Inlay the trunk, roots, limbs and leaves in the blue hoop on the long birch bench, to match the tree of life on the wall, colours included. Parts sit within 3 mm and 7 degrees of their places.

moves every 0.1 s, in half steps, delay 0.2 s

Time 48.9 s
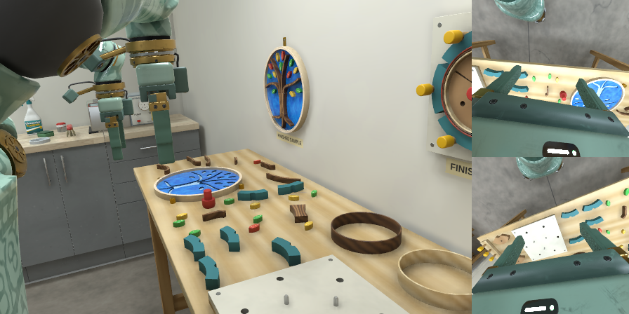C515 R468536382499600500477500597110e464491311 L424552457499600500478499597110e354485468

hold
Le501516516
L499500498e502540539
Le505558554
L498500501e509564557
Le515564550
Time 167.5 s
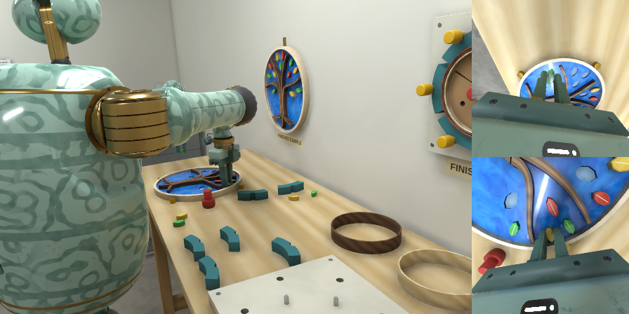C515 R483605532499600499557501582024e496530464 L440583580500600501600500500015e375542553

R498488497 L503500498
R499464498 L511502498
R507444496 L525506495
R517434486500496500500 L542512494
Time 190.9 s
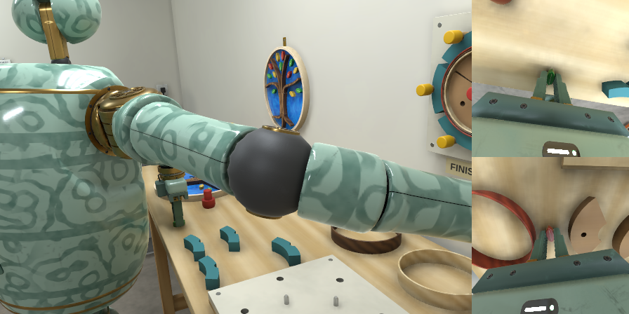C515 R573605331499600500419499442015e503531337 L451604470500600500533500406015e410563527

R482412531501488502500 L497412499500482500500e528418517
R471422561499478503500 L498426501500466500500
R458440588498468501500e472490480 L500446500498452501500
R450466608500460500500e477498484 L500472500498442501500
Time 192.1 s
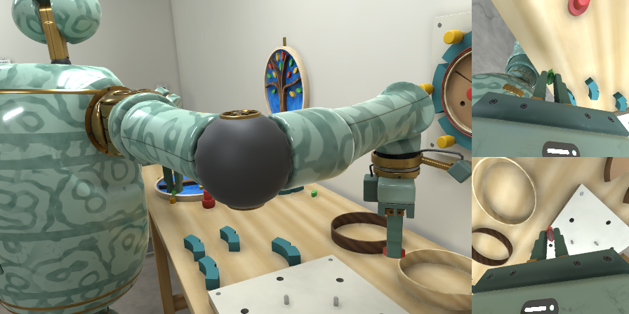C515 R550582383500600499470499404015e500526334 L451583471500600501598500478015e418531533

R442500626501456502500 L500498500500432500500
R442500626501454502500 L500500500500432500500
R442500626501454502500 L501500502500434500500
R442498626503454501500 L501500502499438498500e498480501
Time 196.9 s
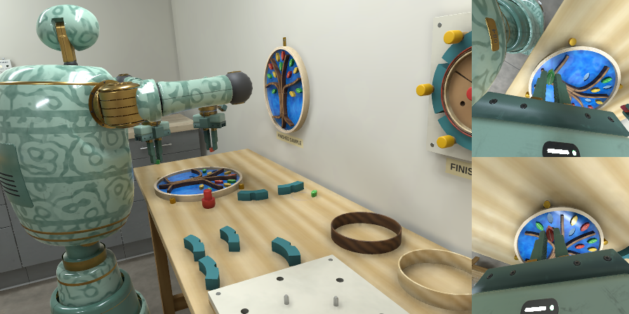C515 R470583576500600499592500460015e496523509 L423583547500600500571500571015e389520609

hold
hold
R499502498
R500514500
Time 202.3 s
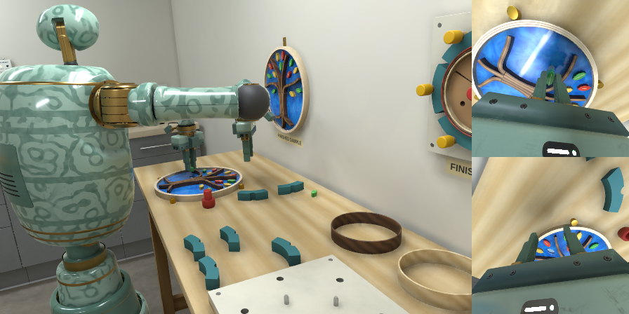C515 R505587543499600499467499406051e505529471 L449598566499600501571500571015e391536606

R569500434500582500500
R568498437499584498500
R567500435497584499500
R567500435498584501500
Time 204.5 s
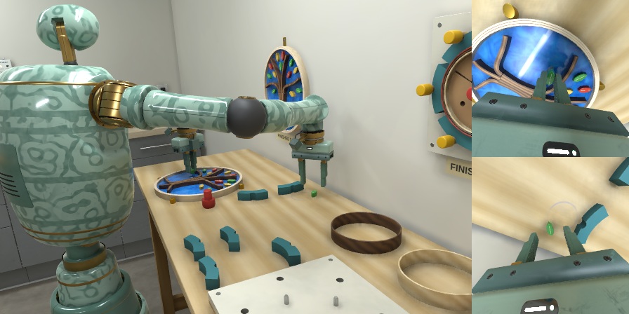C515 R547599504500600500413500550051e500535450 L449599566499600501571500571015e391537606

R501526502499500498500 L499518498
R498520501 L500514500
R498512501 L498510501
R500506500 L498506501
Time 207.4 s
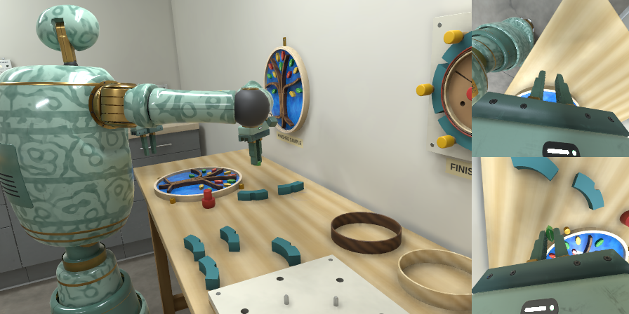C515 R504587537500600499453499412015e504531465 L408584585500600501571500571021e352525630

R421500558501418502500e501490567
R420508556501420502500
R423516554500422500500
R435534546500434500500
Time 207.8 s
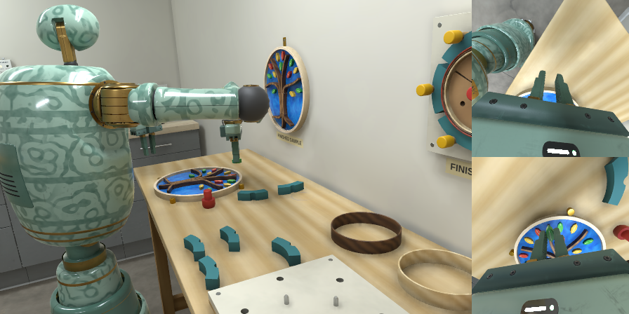C515 R487588549500600499509499400015e504530479 L408585586500600501571500571021e352525629

R451546538501448502500
R470546520501470502500
R486534507502486499500
R496520501
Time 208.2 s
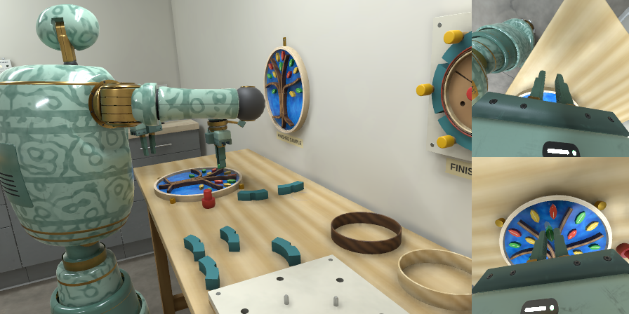C515 R477596557499600499546499411015e503533490 L408585586500600501571500571021e352525629

hold
hold
hold
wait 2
R500500500
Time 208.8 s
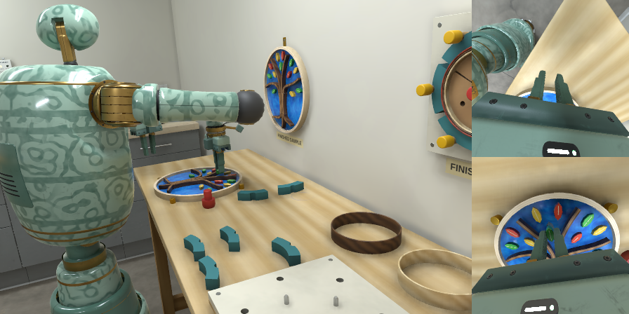C515 R476599557500600499547499412015e502534491 L408585586500600501571500571021e352525629

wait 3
R499504498499498503500
R497510499
R498514501
R500512500
R501510497
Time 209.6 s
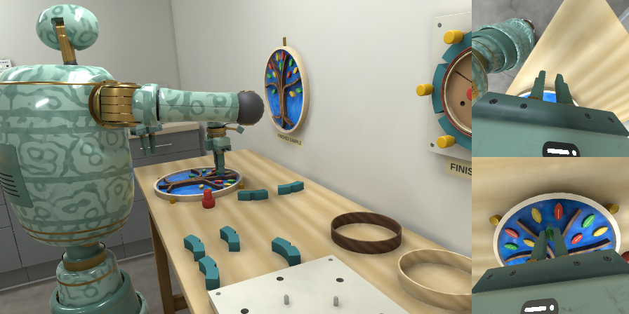C515 R476601557499600499548500412015e502536491 L408585586500600501571500571021e352525629

R501510497
R499512498
R499514498
R499510498
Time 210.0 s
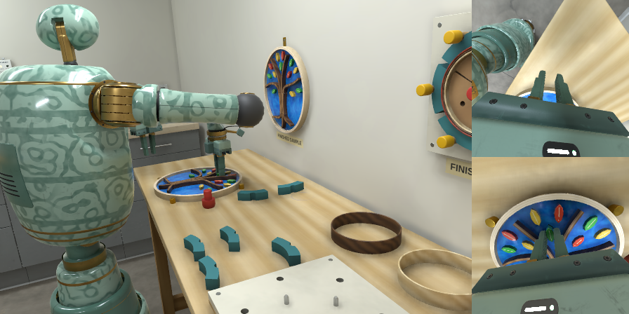C515 R476603557499600499548500412015e502537491 L408585586500600501571500571021e352525629

hold
hold
R500500500
hold
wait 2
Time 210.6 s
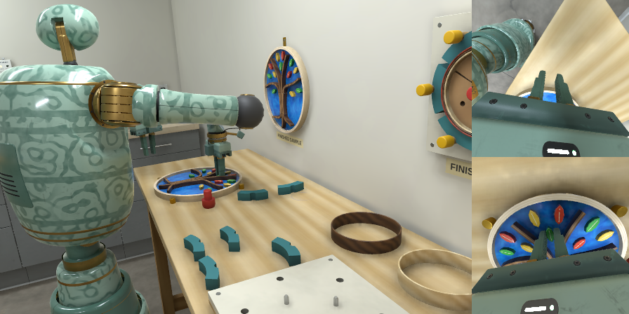C515 R476604557499600499548500412015e502537491 L408585586500600501571500571021e352525629

R500500500500500500510
R500500500500500500504
R499498498
R499480498
R499454498
R501430490
R500414476500500500540
R503408450500500500540
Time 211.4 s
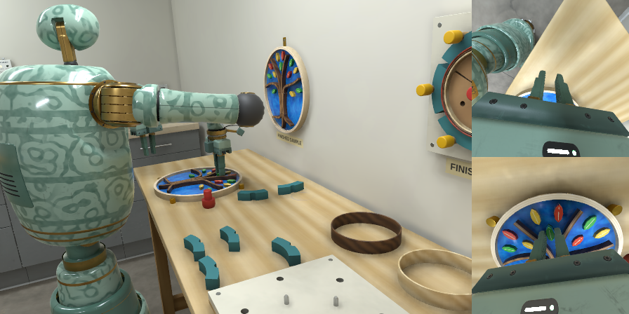C515 R476598557499600499548500412019e503533490 L408585586500600501571500571021e352525629

R506408426500500500527
R506422412
R506440409
R504466427
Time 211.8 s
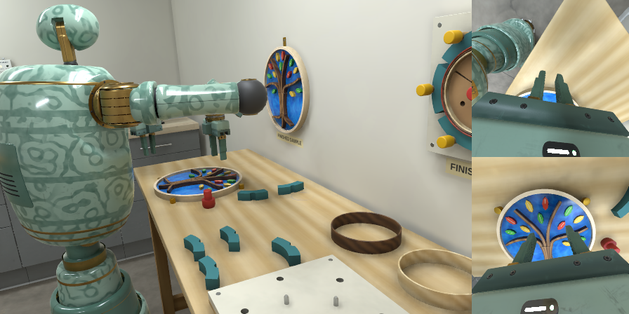C515 R477580545499600500548500412060e505524476 L408585586500600501571500571021e352525629

R502486453
R502496477
R501498490
hold
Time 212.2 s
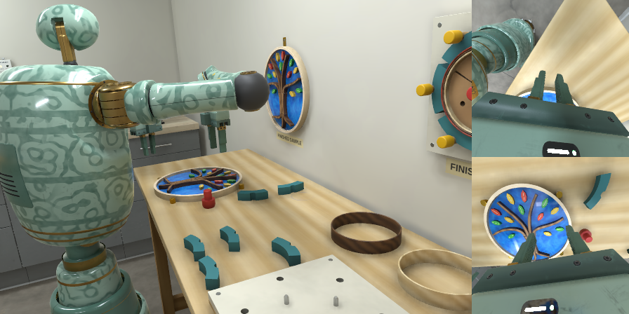C515 R478574533499600500548500412060e504522465 L408585585500600501571500571021e352525629

R499500498
hold
hold
hold
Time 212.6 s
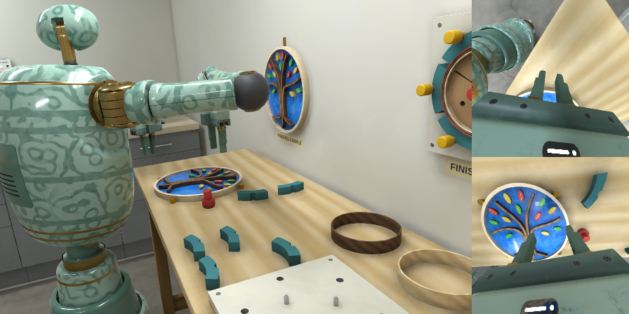C515 R478574532499600499548500412060e504522465 L408585586500600501571500571021e352525629

hold
hold
hold
hold
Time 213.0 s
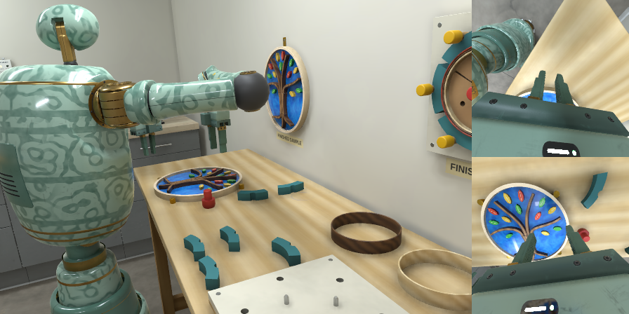C515 R478574532499600499548500412060e504522465 L408585586500600501571500571021e352525629

hold
hold
hold
hold
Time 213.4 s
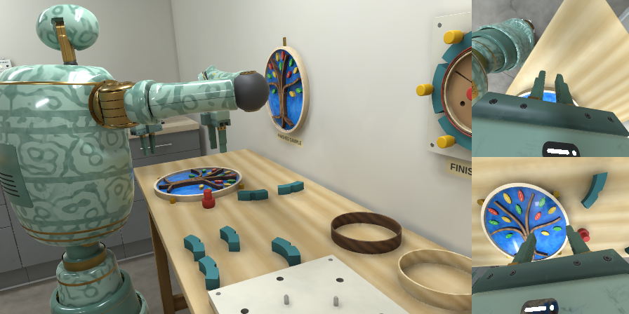C515 R478574532499600499548500412060e504522465 L408585586500600501571500571021e352525629

done
